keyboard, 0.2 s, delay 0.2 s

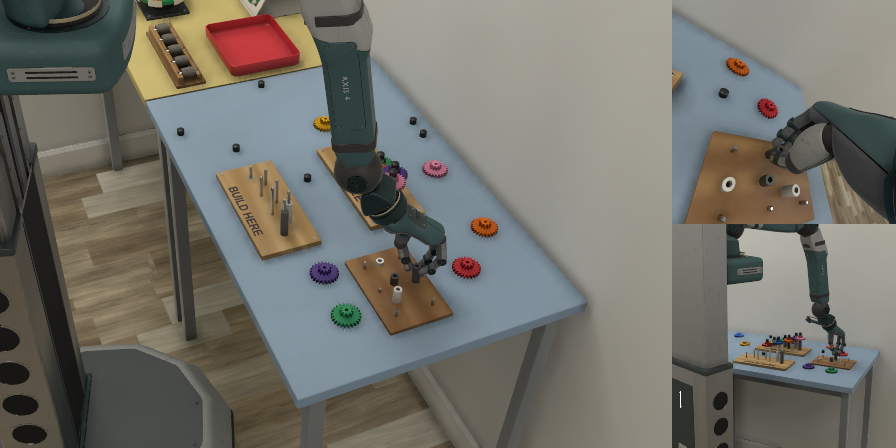R 196 1050 1063, 0 100 0, 100 0 -10, 7, tips 15 36 124, 24 57 125, 7 59 125. Base. Camera 1096, 4 67 74, 100 -6 0

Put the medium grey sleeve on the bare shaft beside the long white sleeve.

> r4 x7
